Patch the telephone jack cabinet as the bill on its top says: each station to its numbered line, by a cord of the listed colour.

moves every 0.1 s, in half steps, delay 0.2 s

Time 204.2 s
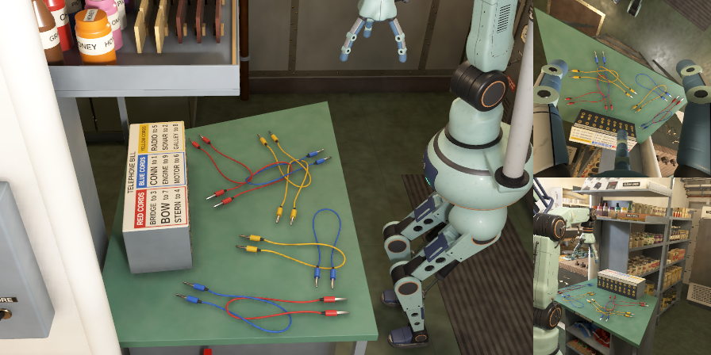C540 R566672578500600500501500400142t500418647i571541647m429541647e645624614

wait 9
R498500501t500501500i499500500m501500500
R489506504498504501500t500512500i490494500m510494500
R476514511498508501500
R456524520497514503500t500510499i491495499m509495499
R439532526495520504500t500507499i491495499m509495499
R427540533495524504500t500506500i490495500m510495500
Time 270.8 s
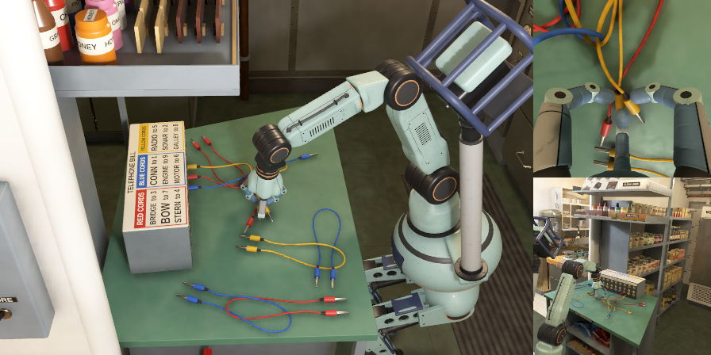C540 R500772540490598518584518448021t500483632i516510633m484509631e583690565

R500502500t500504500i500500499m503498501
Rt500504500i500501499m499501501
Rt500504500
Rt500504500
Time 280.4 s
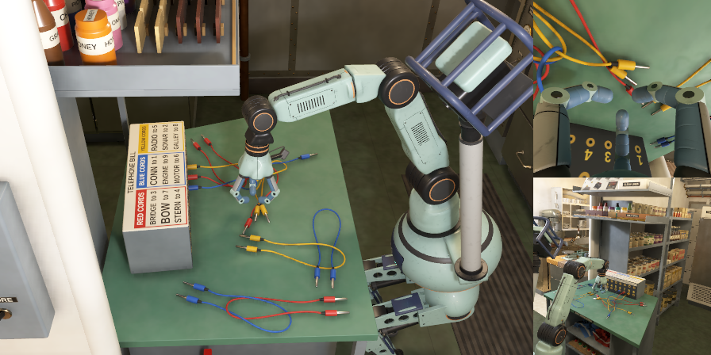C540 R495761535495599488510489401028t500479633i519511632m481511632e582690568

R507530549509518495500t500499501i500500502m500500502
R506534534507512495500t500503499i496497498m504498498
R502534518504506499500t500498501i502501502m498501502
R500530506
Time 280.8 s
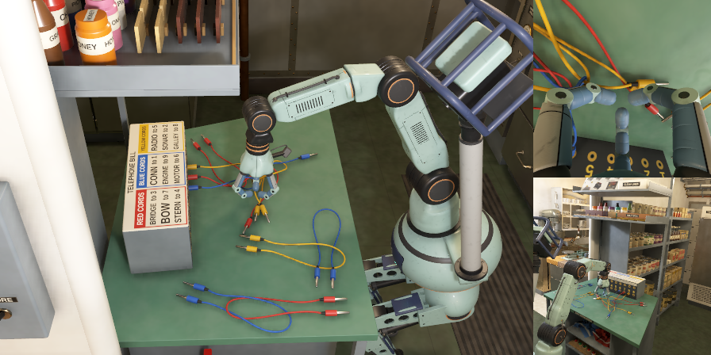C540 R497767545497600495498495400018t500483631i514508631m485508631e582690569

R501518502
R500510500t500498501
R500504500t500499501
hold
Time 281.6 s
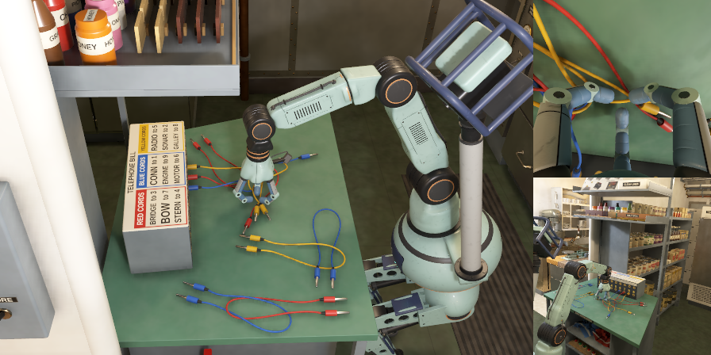C540 R497773548498600497495497400022t500480633i516509633m484509633e581691569

Rt500505500i495497500m504498500
Rt500505500i496497500m504498500
Rt500505500i496497500m504497500
Rt500505500i495497500m504497500
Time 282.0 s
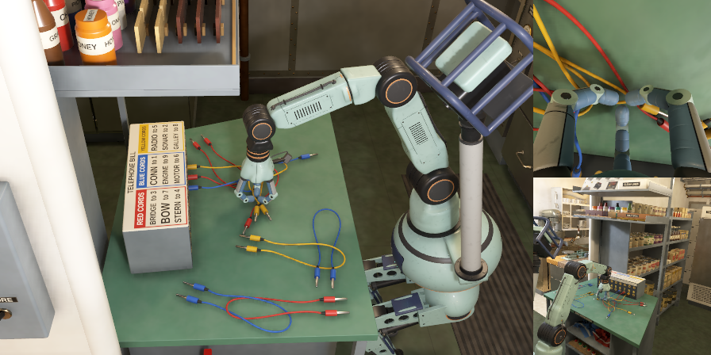C540 R497773548498600497495497400010t500487633i510506633m488507633e581691569

Rt500505500i495497500m504497500
Rt500506499i495497499m505497499
Rt500506499i494497499m506497499
Rt500503498i496498497m504498497
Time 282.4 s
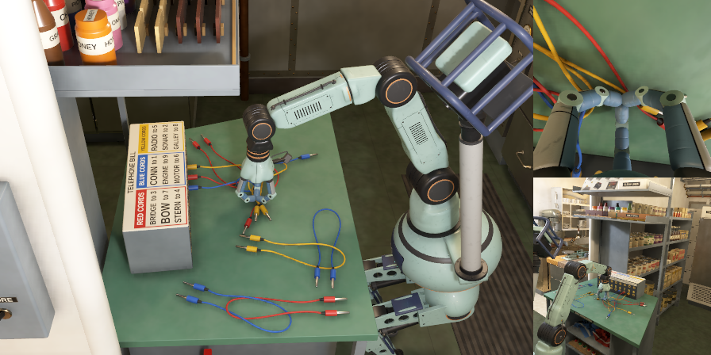C540 R497773548498600497495497400001t500492634i507504634m491505634e581691569

Rt500509493i488493490m512494490
Rt500514488i482490483m518490483
Rt500516487i480488480m521488481
hold
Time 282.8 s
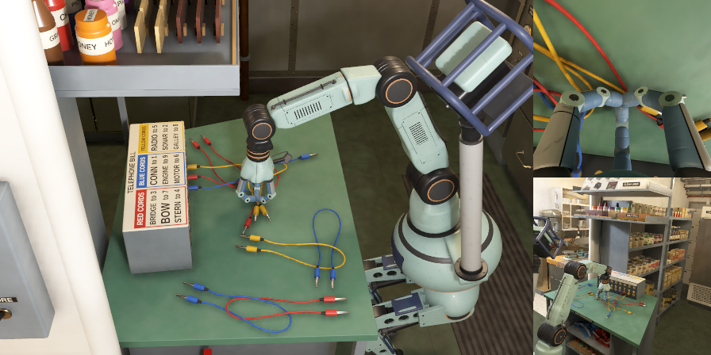C540 R497773548498600497495496400000t500493634i505504635m492505635e581691569

hold
hold
hold
hold
hold
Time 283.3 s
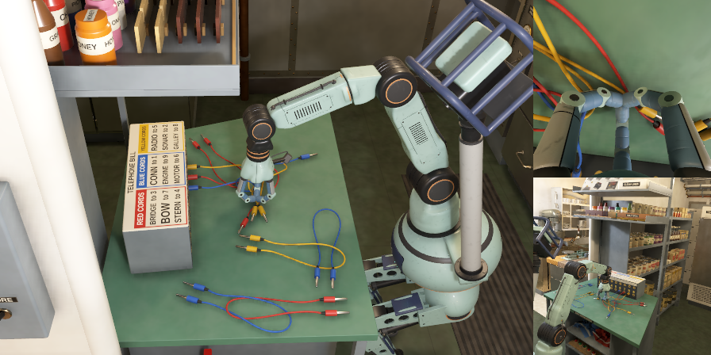C540 R497773548498600497495496400000t500494634i505504634m492505634e581691569

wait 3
R505494496
R511486490
R522478479
R533472469
R542474457
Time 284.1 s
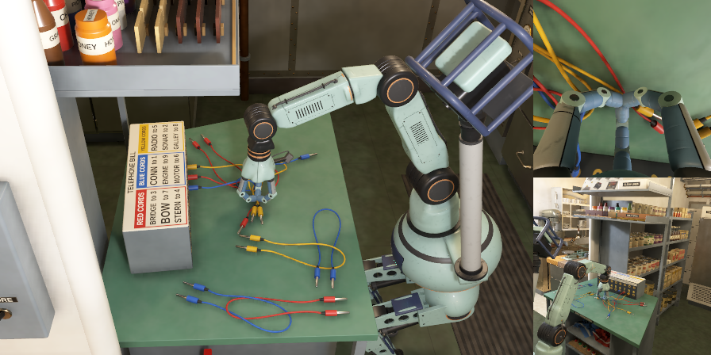C540 R498772547498600497495496400000t500494634i505504634m492505634e582690569

R546480450
R548486444
R548488444
R542494453
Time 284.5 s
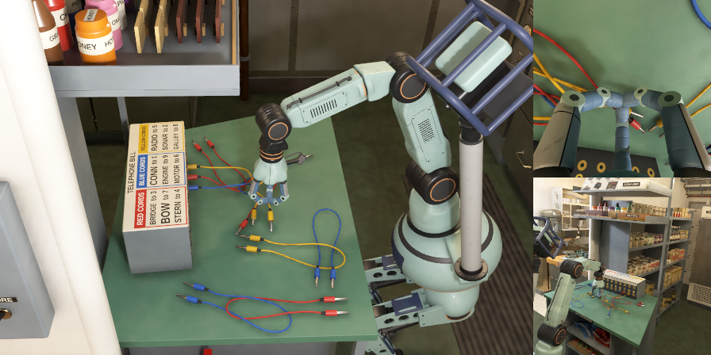C540 R507766538497600497495497400000t500494634i505504634m492505634e589687570

R532500465499500498500
R514512486
R498522505
R487530517
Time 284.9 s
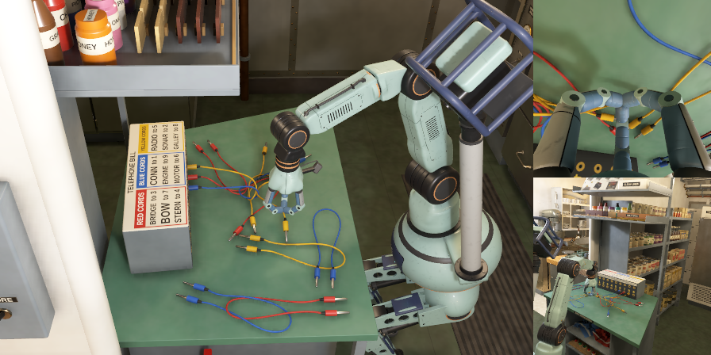C540 R516765528498600497495497400000t500494634i505503634m492505634e593685570

R484530521
R486526520
R489522517
R491518512
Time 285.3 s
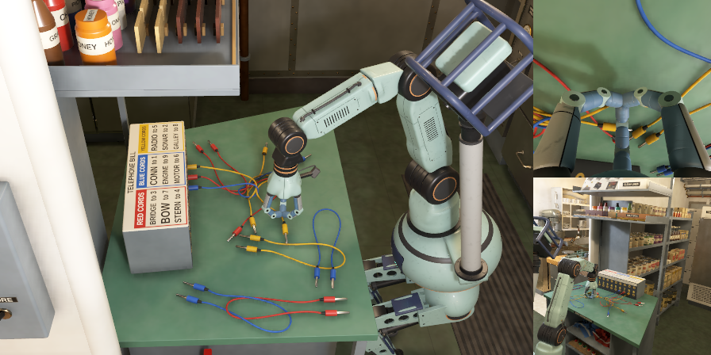C540 R514771530498600497495497400000t500494634i505503634m492505634e591686569

R494512506
R497506503
hold
hold
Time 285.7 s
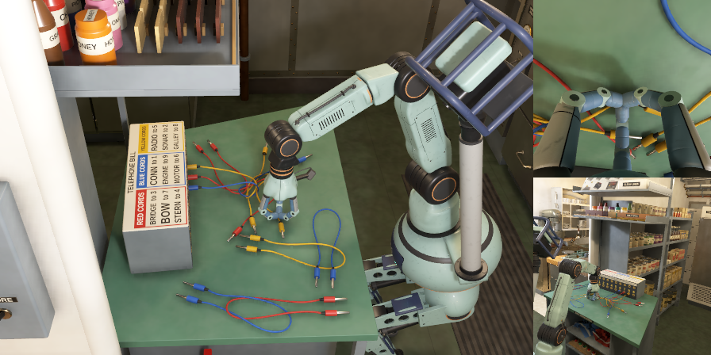C540 R512775533498600497495497400000t500494634i505503634m492505634e590687569

hold
Rt500510490i486491485m515491485
Rt500498496i499499494m503498494
R500498500t500486500i511506498m491505498
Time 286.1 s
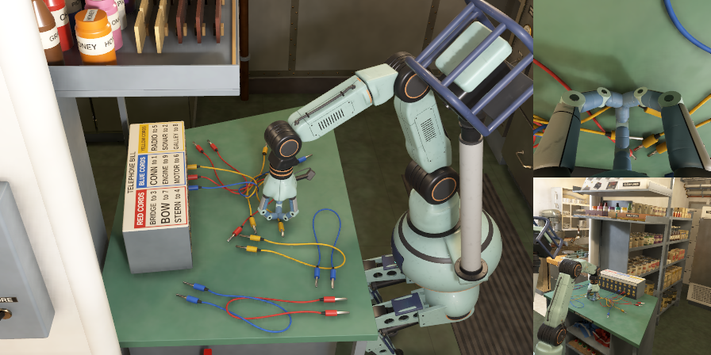C540 R512775533498600497495497400000t500494634i505503634m492505634e590687569

Rt500484500i514508499m489507499
Rt500486501i514508501m489507501
Rt500495500i507504501m494504501
Rm498501501
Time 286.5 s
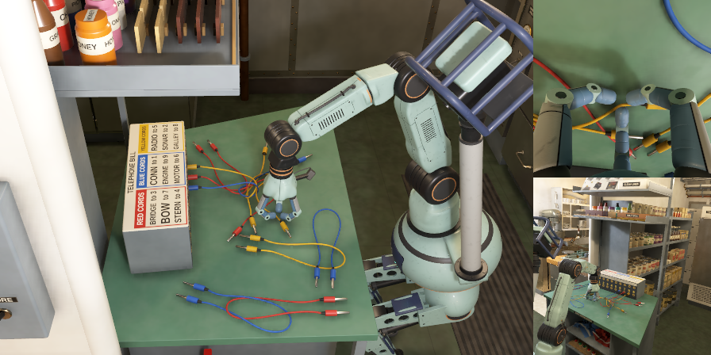C540 R512775533498600497495497400021t500480633i515508632m484509632e590687569

hold
hold
hold
hold
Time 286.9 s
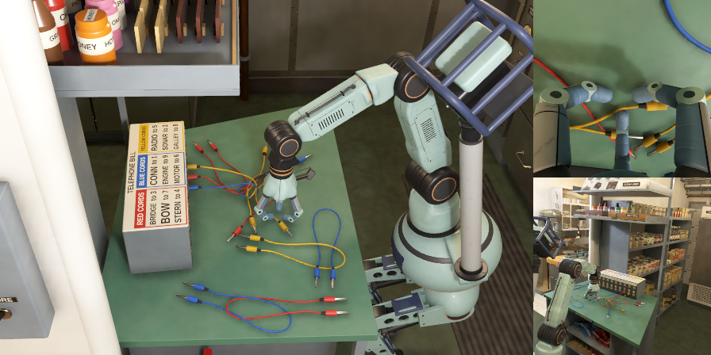C540 R512775533498600497495497400029t500477633i520511632m481511633e590687569

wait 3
R500494500
R500488500
R501476496501494502500
R498466490499484503500
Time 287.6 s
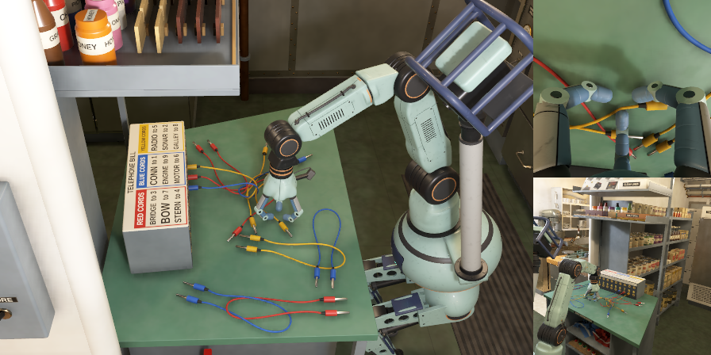C540 R512774533498600497495497400029t500478633i520511632m481511633e590687569

R495464481494468502500
R494468472492454503500
R493474469491448503500
R493478469490446502500
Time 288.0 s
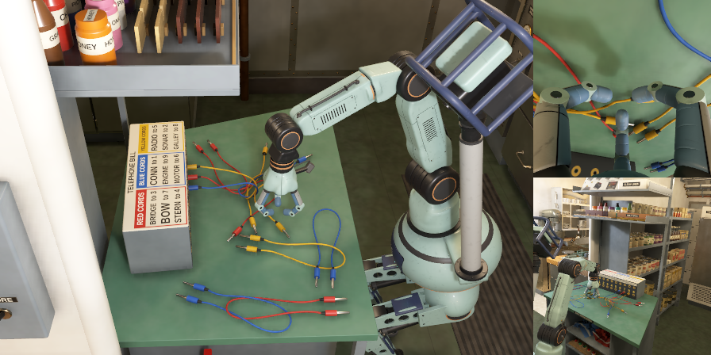C540 R512768531497600495508495400029t500478633i520511632m481511633e591686569

R496486476492456501500
R496492484494472502500
R499496492498486501500
R499498496
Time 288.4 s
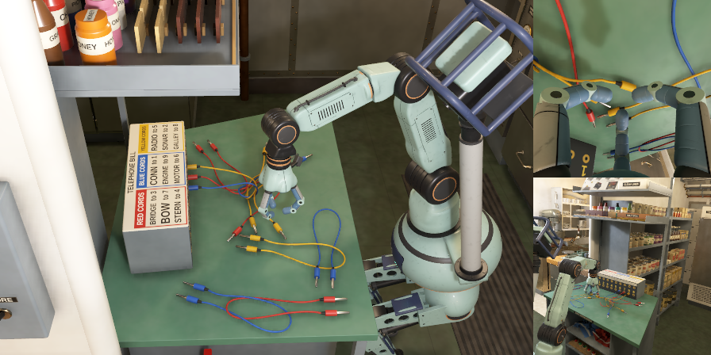C540 R510763524499599488544489411029t500478633i520511632m481511633e589687568

hold
hold
R500500500498486501500
R497500499498470501500
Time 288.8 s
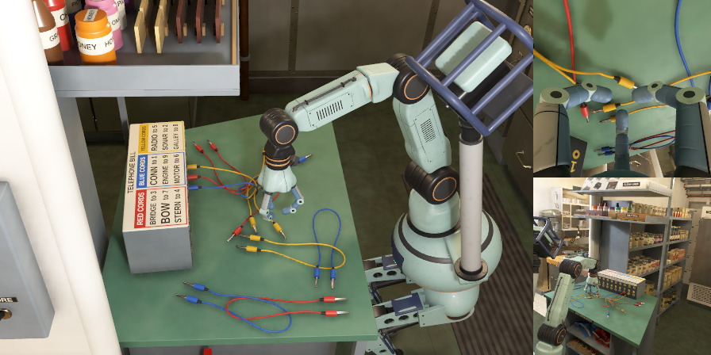C540 R510762523500599487550489414029t500478633i520511632m481511633e588687568

R494500496500452500500
R494500494500440500500
R496500495499448498500
R497500497499464498500
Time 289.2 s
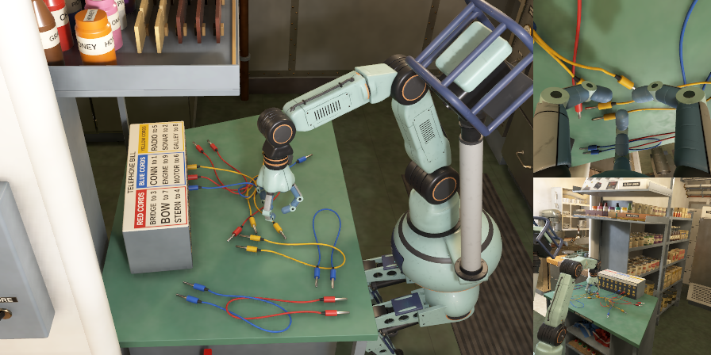C540 R510762523502599486567488427029t500478633i520511632m481511633e587688567

R499502498500482500500
R500500500
hold
R500500500500500500500
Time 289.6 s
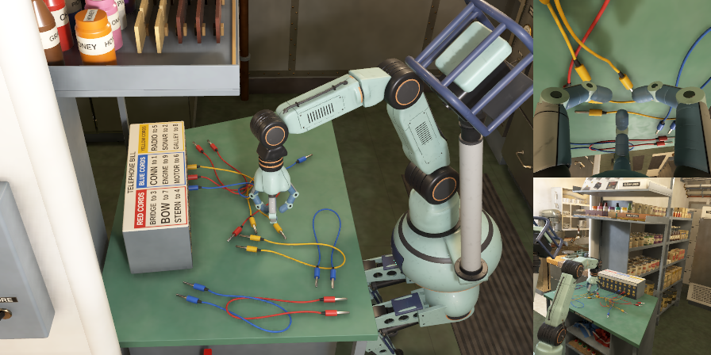C540 R509762522507599488585488449029t500478633i520511632m481511633e584690566

R500502500
R500512500
R500524500
R500538500500498500500
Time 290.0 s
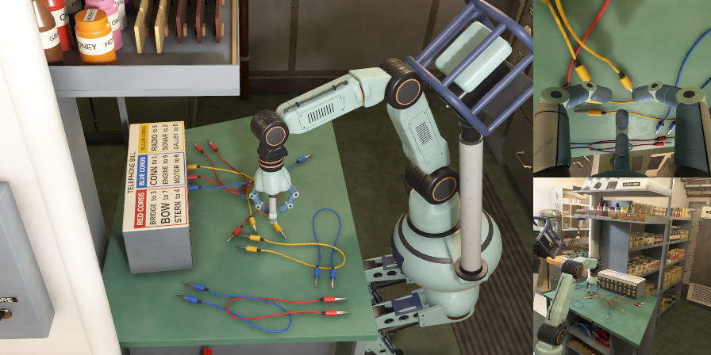C540 R509763522507599488585488449029t500478633i520511632m481511633e584690566

R500548500
R499544498
R501534497
R502520499
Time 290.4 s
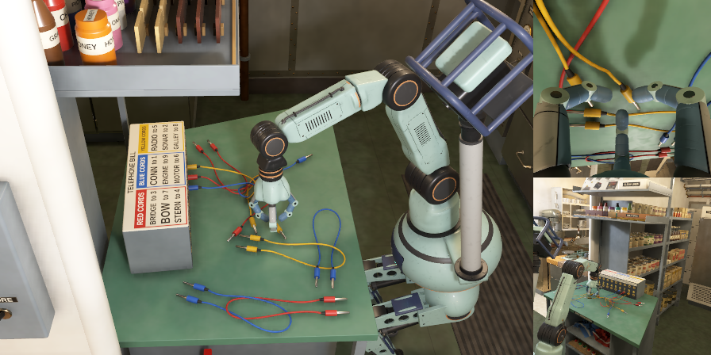C540 R509772522507599488586488450029t500478633i520511632m481511633e582690565

R500510500
hold
hold
Rt500505501i496498500m505497500
hold
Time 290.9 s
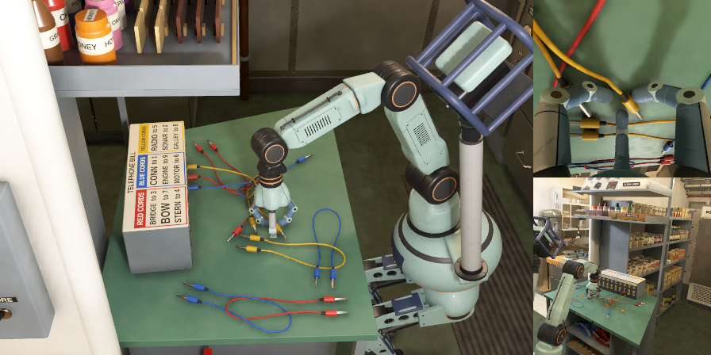C540 R509775522507599488586488450028t500478632i520511632m481511633e581691565

R502504499i496498500m505497500
Rt500503501i496498500m505497500
Rt500502501i496498500m501500500
Rt500502501i500501500
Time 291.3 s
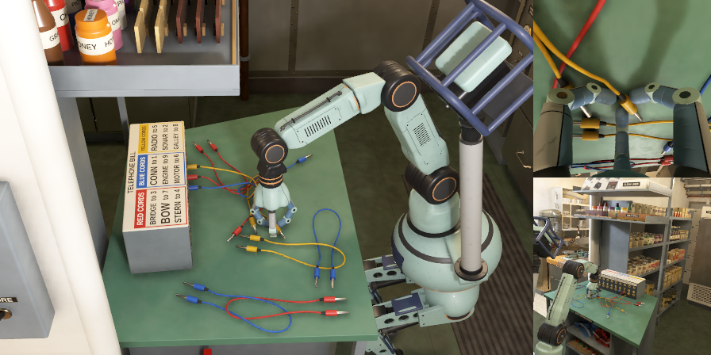C540 R509775522507599488586488450019t500484632i516509633m485509633e581691565

Rt500503501i501501500m500501499
Rt500499500i498499499m502499499
Rt500503498i491495495m509495495
R500502500t500507494i485491489m515492489
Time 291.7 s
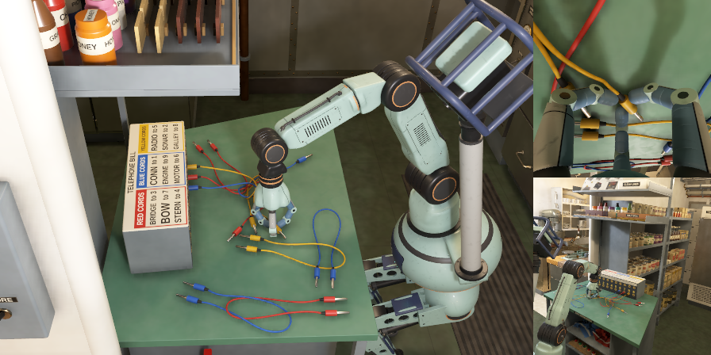C540 R509775522507599488586488450017t500487632i516509633m485508633e582691565

Rt500511492i482490486m518491486
Rt500510493i482490486
Ri482489487m515496490
Rt500508496
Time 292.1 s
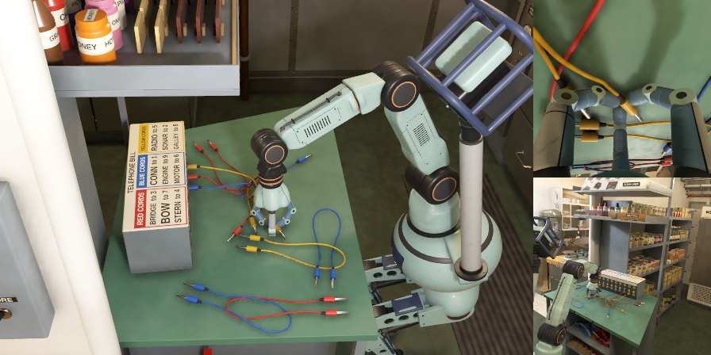C540 R509776522507599488586488450009t500490629i513508631m490501630e581691565

hold
Rt500509495m515497490
Ri482488487
hold
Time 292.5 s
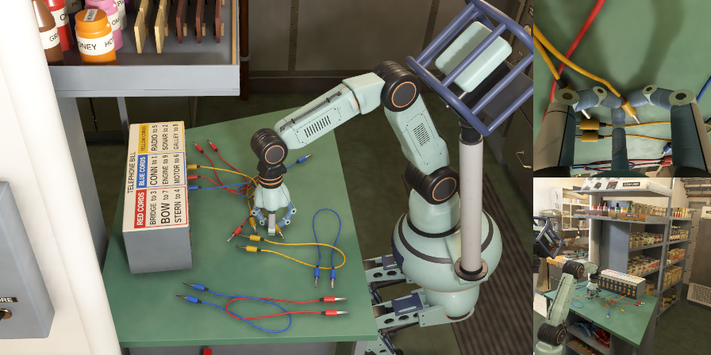C540 R509776522507599488586488450007t500490630i512509632m490500630e581691565

hold
R498488501500502500500
R494472502498506501500
R483458511497522499500t500510494i482486486m516497489
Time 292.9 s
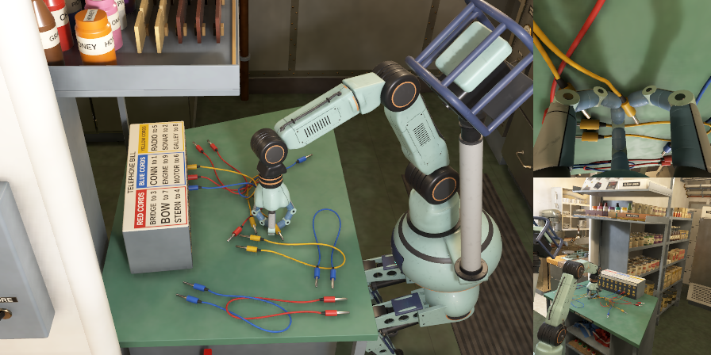C540 R509776522507599488586488450007t500491630i512510632m490499630e581691565

R471454519497540497500
R460464525495558498500
R457478528496570499500
R456488531496576499500
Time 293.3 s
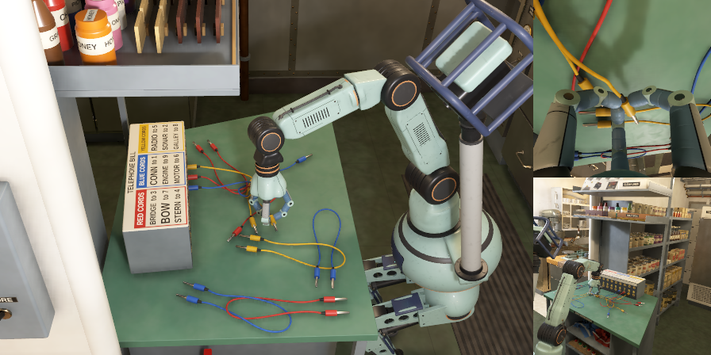C540 R505767524506599485576486437007t500491630i511510633m490499630e582691566

R458496530494576500500
R459498528494578502500
R461498527495576504500
R461498527495578504500
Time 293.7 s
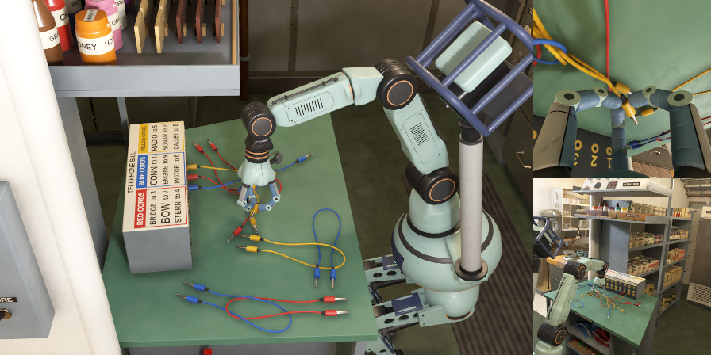C540 R495764530496598480531482407007t500491630i511510633m490499630e581691568

R461500527495578504500
R459504528498578505500
R456510526498576505500
R453518523498564505500
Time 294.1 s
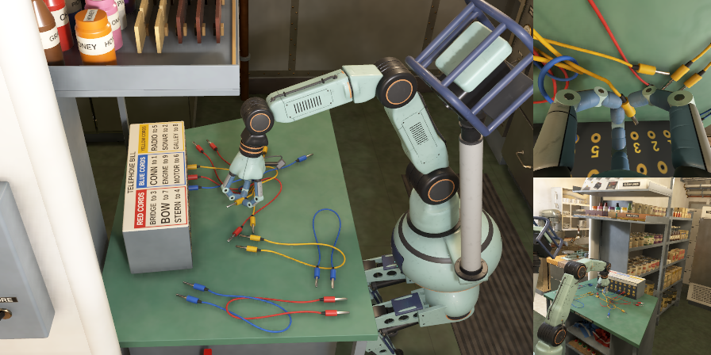C540 R486764536483597482474478406007t500491630i511510633m490499630e581691569

R452522520498552505500
R455520510499532504500t500509494i484486486m515498490
R458516502501516502500t500506496i487488490m512500493
R468510499
